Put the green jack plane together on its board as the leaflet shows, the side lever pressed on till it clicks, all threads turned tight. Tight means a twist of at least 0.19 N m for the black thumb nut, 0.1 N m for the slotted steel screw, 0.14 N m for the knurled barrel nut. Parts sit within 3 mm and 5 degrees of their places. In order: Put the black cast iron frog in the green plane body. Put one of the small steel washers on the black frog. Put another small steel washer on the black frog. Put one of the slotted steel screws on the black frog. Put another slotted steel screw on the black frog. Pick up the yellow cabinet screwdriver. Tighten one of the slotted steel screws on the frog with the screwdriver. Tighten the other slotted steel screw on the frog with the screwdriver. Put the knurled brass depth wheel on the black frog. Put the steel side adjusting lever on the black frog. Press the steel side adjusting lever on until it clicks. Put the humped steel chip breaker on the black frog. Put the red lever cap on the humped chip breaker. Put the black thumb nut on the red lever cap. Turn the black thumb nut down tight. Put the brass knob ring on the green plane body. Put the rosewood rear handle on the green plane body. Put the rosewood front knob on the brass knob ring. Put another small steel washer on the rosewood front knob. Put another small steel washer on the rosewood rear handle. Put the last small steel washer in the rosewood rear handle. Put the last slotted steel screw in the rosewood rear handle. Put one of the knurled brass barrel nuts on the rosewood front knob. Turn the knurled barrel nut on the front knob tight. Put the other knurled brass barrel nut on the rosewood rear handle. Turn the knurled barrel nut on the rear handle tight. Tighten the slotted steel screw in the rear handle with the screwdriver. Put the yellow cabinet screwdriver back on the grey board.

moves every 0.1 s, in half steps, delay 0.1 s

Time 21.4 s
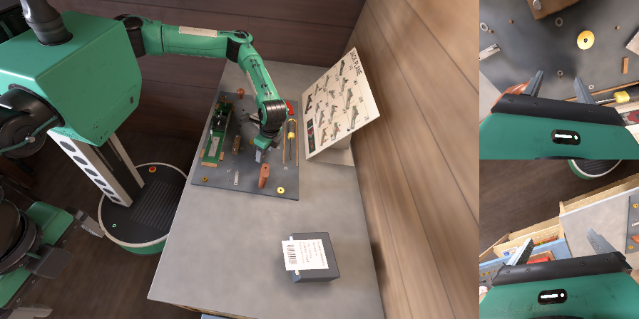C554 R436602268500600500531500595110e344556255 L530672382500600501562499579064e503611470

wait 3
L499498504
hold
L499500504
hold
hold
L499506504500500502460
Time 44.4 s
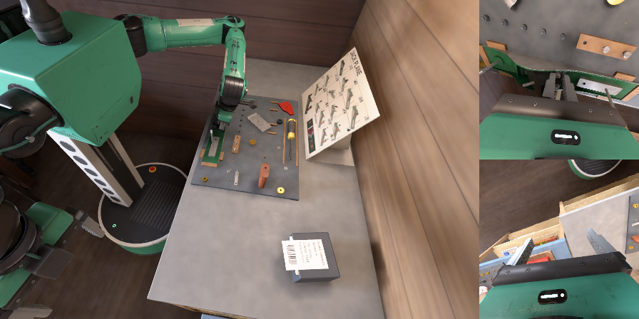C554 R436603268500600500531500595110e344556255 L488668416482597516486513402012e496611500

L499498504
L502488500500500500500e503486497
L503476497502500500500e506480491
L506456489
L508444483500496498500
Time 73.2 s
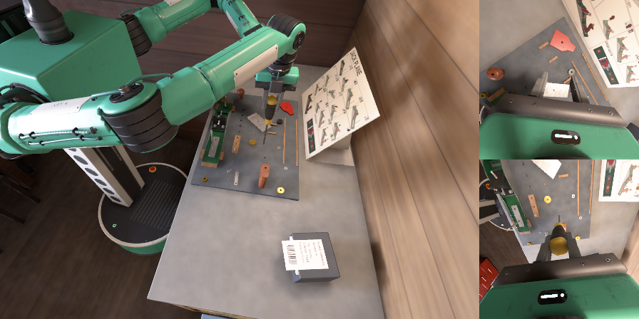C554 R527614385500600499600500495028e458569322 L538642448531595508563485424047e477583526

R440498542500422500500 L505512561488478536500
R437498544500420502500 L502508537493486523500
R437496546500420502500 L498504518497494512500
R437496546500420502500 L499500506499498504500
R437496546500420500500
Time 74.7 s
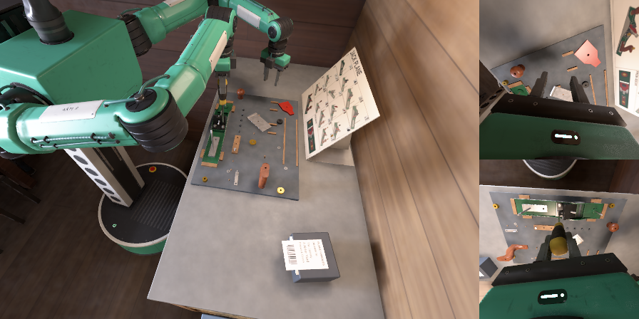C554 R489622416500600500492500600028e461576327 L540647463500600500578500438047e475587530

L496496499
hold
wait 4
L497498495
hold
hold
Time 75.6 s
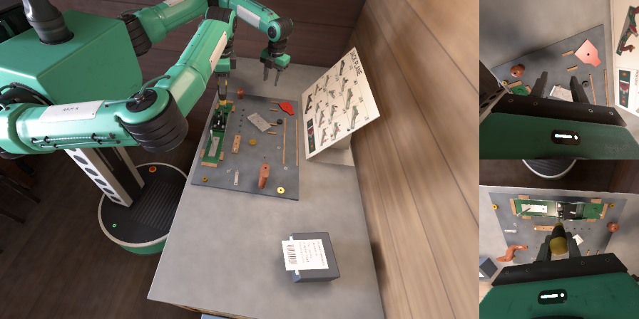C554 R489623416500600500492500600028e461576328 L540646463500600500578500438047e475587530

hold
R497502497
R497506495502498500500
R499506496
R499504496
hold
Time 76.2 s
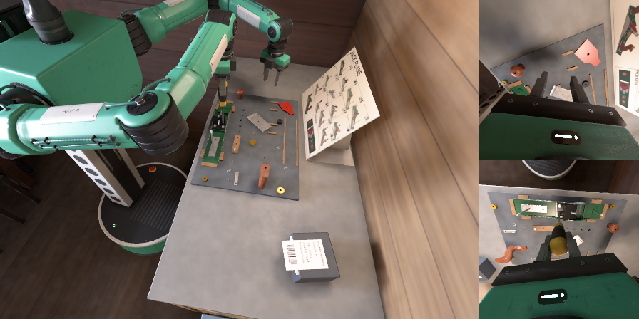C554 R489624416500600501491499600028e462577327 L540646463500600500578500438047e475587530

hold
hold
R496500499
hold
hold
hold
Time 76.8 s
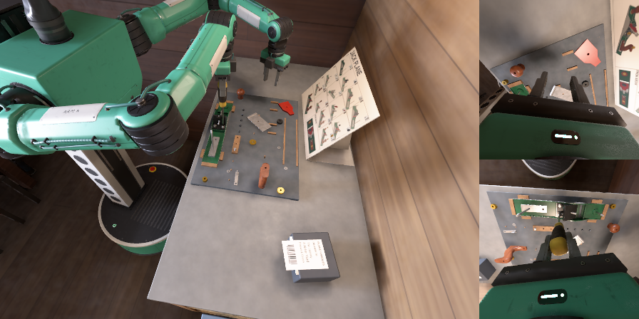C554 R489625416500600501491499600028e462577326 L540646463500600500578500438047e475587530

hold
R498500500
R498502500
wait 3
R498502498500504500500
R498500500500514500500
R496500499500546500500
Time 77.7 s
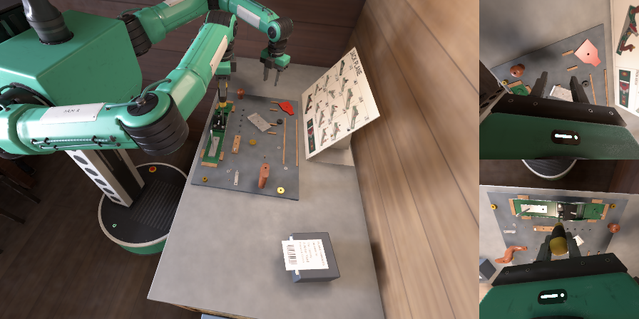C554 R489625416500600501492499600028e462577327 L539646463500600500578500438047e475587529

R496500499500580500500
R497500497500600500500 L496496499
R497500497500604500500
R496500499500606498500e493476503
R496500499500606498500
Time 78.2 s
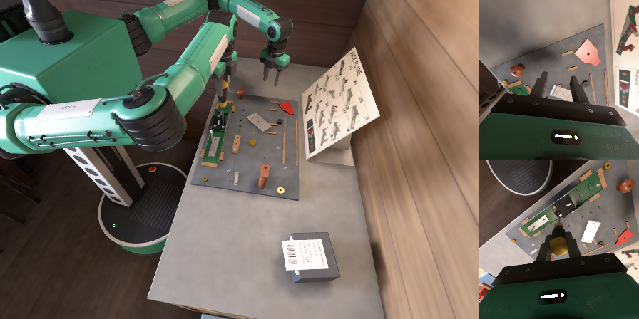C554 R489625416500600501568500573028e460572327 L539646463500600500578500438047e475587530

R496500499500606498500
R496500499500606498500
R496500499500604498500e490472506
R498500500500606498500
R498500500500608498500
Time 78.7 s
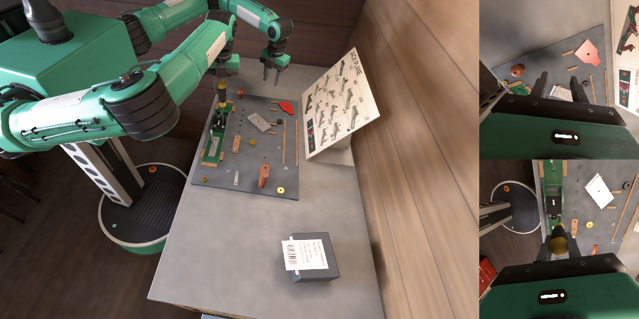C554 R488625416500600500600500492028e458566328 L539646463500600500578500438047e475587530

R498500500500606498500
R498502500500604498500e487468512
R498502500500606498500
R498502500500606498500
R498502500500606498500
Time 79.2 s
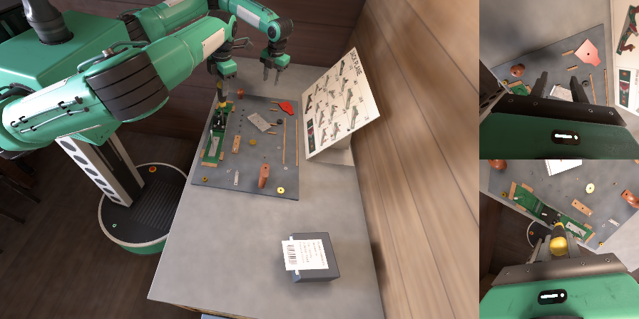C554 R488625416499600501537501407028e454556330 L539646463500600500578500438047e475587530

R500502500500606498500
R500500500498596498500
R498496500498554498500
R498490500498504498500
R498490498500452498500
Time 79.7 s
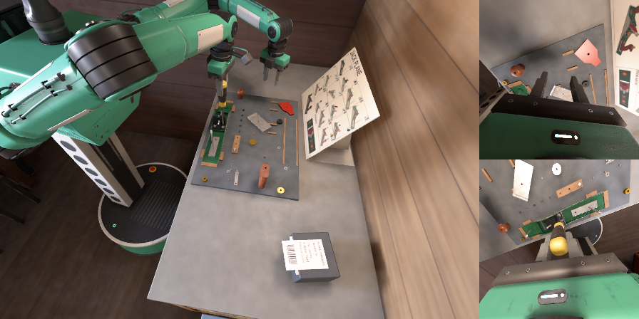C554 R488625417499600500464500407028e451550333 L539646463500600500578500438047e475587530

R497494497500414498500
R495498497500398500500e517532489
R496498499500396500500
R498496500500396500500
R497498497500396500500
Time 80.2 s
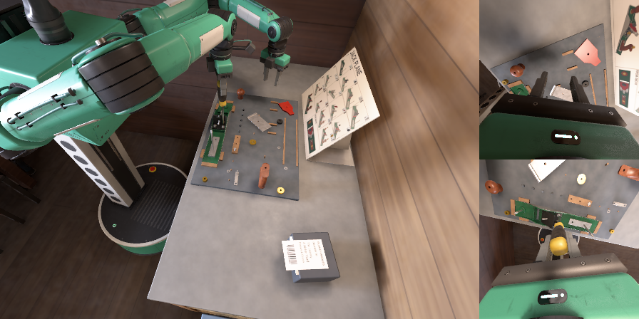C554 R488624416500600500536500407028e454556330 L539646463500600500578500438047e475587530

R497498497500398500500
R497498497500398500500
R498498498500396500500
R498498500500396500500
R498498500500396500500e510526500
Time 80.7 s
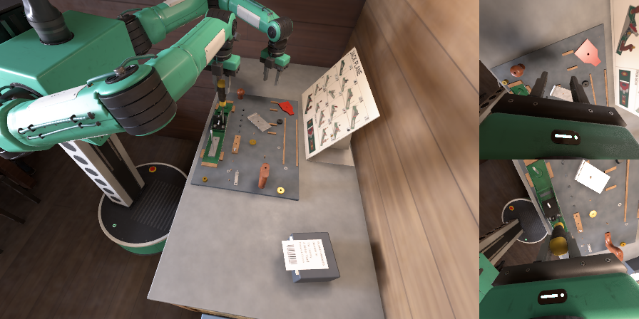C554 R488624416500600501599500489028e458567327 L539646463500600500578500438047e475587530

R498498498500396500500
R498498498500396500500
R498498498500396500500
R498500500500394500500
R498500500500402500500
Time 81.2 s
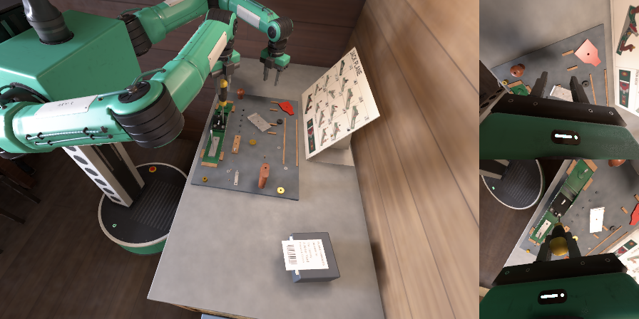C554 R489624416500600501572500570028e460573327 L539646463500600500578500438047e475587530

R496502499500442500500
R496502499500480500500
R496502499
hold
hold
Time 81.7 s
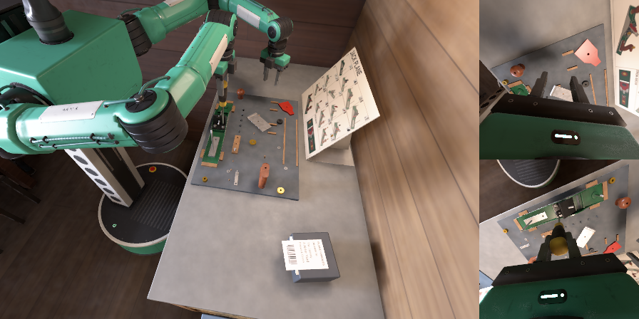C554 R489624416500600501532499595028e461576327 L539646463500600500578500438047e475587530

R497494497
R497488497
R496488499
R496492499
hold
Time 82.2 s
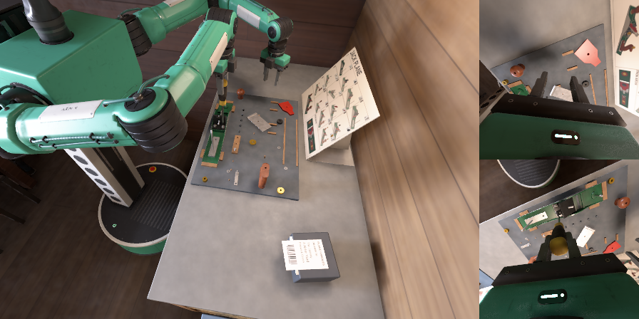C554 R489623416500600501532500595028e461575327 L539646463500600500578500438047e475587530

hold
hold
R498502498
R498508498
R497508497
R497504497
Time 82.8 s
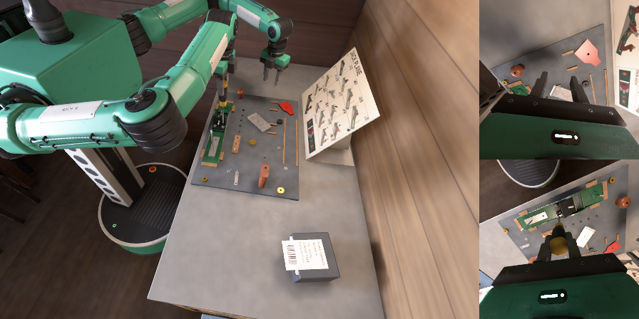C554 R489624416500600501532500595028e461576327 L539646463500600500578500438047e475587530

hold
hold
hold
R496500499
hold
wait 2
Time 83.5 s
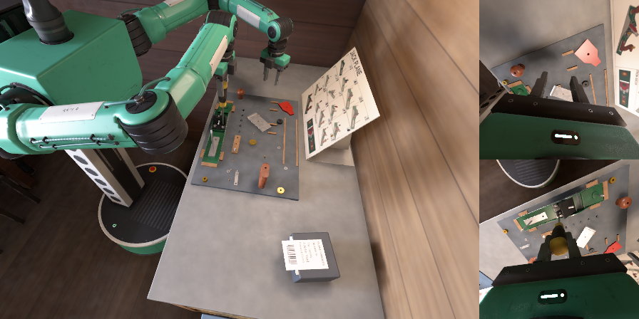C554 R489625416500600501532499595028e461576327 L539646463500600500578500438047e475587530

R498500498
hold
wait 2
R496500499500504498500
R496500499500514498500
R498500500500546500500
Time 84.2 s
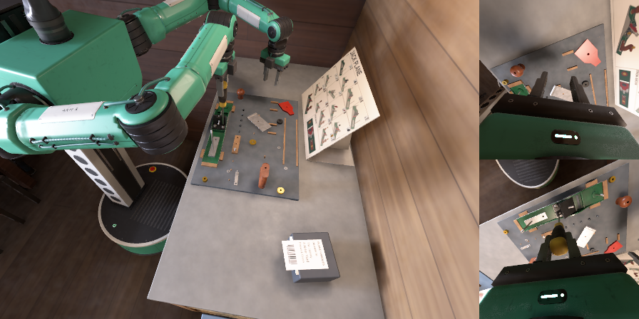C554 R489625416500600501535499594028e461576326 L539646463500600500578500438047e475587530

R498500498500580500500e495482503
R496500499500598498500
R496502499500604498500
R496502499500604498500
R496502499500604498500
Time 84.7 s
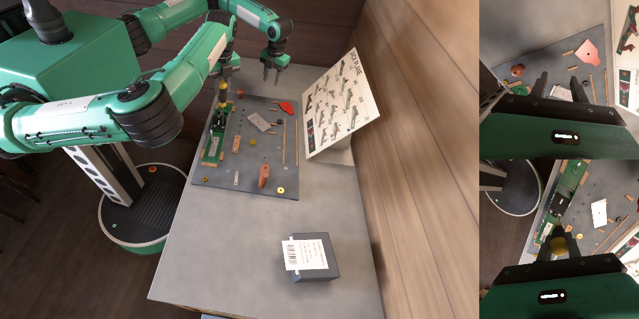C554 R489625416500600501592500539028e460571327 L539646463500600500578500438047e475587530

R496502499500604498500e491472504
R498502500500604498500
R498502500500606498500
R498502500500606498500
R498502500500604498500e489470512
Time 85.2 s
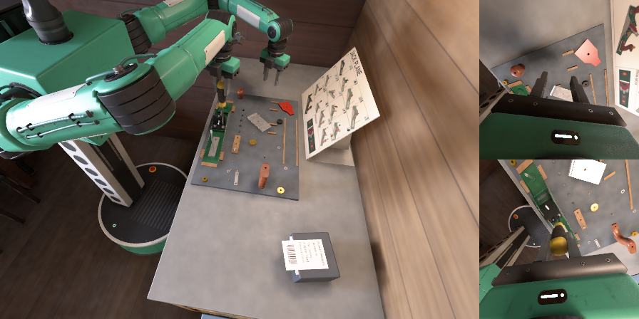C554 R488625416500600501577501436028e457563328 L539646463500600500578500438047e475587530

R498502500500606498500
R498502500498604498500
R500502500498606500500
R500502498498606500500e484466519
R498502498498596498500
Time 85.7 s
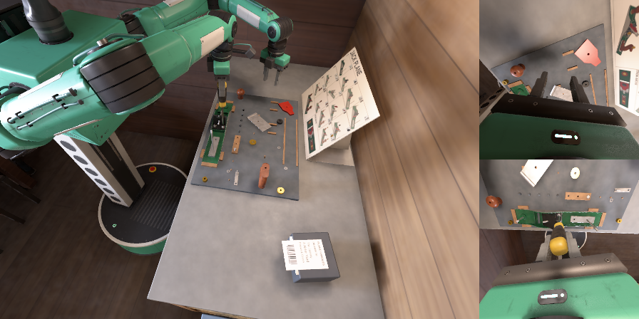C554 R488625416499600500496500400028e454556331 L539646463500600500578500438047e475587530

R498498498498554498500
R498492498498504498500
R498492498498452498500
R497494497498414498500
R494496499500398500500
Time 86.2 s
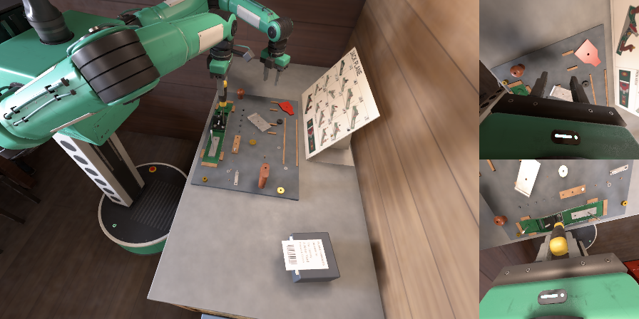C554 R488624416500600500488500401028e452552332 L539646463500600500578500438047e475587530

R496496499500396500500
R497498497500398500500
R497498497500398500500
R497498497500398500500
R498498498500396500500
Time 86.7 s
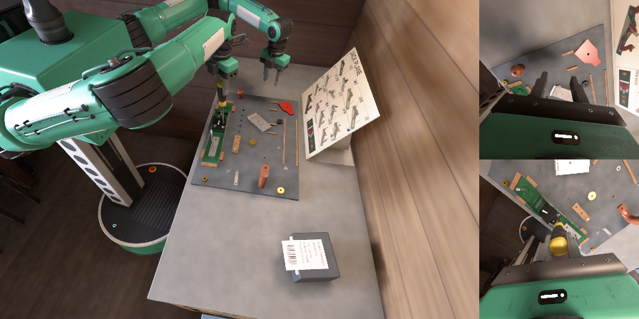C554 R488624416501600500582500442028e457563328 L539646463500600500578500438047e475587530

R498498498500394500500e511528498
R498496500500396500500
R498496500500396500500
R498498498500396500500
R498500498500396500500
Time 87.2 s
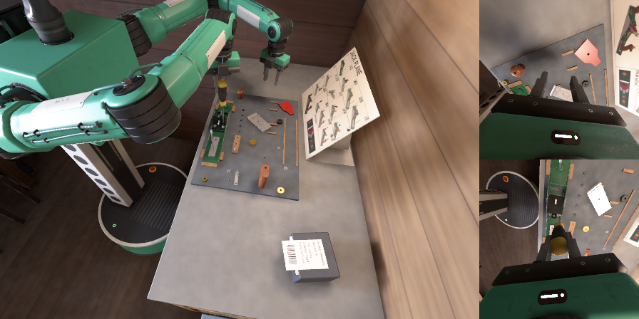C554 R489624416500600501596499528028e459569327 L539646463500600500578500438047e475587530

R498498500500396500500
R498498500500396500500
R498500500500404500500
R498504500500440500500
R496504499500478500500
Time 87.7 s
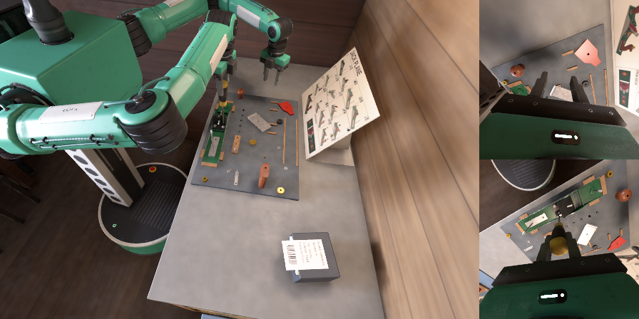C554 R489624416500600501534499594028e461577327 L539646463500600500578500438047e475587530

R497502497
hold
hold
hold
R497494497
R496488499
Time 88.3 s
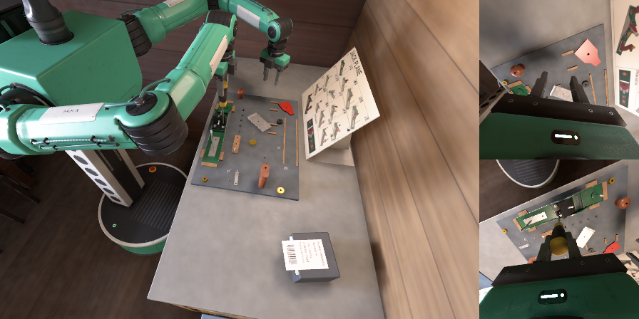C554 R489624416500600502532499595028e461577326 L539646463500600500578500438047e475587530

R496488499
hold
hold
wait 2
R498502500
R496506499498502500500
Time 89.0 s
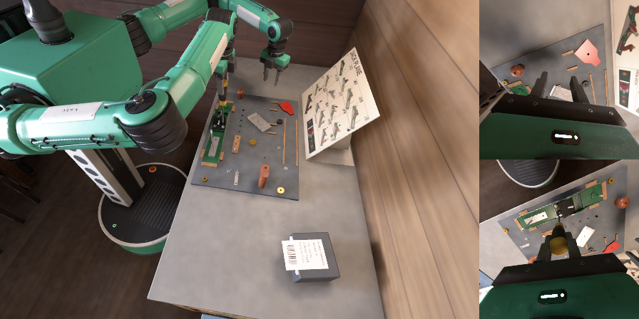C554 R489623416500600501532499595028e461576327 L539646463500600500578500438047e475587530

R496506499
R497504497500500500500
hold
hold
hold
